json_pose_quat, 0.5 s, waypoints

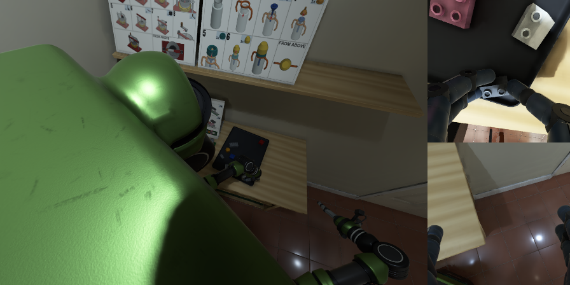R 597 -201 1054, 62 19 -76, 43 -89 13, 126, tips 0 -75 146, 12 74 147, -12 74 147. L 410 168 880, 0 0 -100, 73 -69 0, 19, tips 0 17 144, 12 -13 144, -12 -24 147. Base. Head 58 59. Camera 69 57 1805, 27 44 -86, 85 -53 0
{"right": {"position": [0.597, -0.201, 1.054], "rotation": [0.018, -0.910, -0.228, -0.345], "gripper": 0.126, "thumb": [0.000, -0.075, 0.146], "index": [0.012, 0.074, 0.147], "middle": [-0.012, 0.074, 0.147]}, "left": {"position": [0.410, 0.168, 0.880], "rotation": [0.001, 0.919, 0.395, 0.000], "gripper": 0.019, "thumb": [0.000, 0.017, 0.144], "index": [0.012, -0.013, 0.144], "middle": [-0.012, -0.024, 0.147]}, "base": [0.000, 0.000, 0.000], "head": [1.017, 1.033]}

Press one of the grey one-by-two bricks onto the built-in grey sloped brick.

{"left": {"position": [0.409, 0.168, 0.908], "gripper": 0.003, "thumb": [0.000, 0.007, 0.140], "index": [0.012, -0.011, 0.143], "middle": [-0.012, -0.007, 0.142]}}
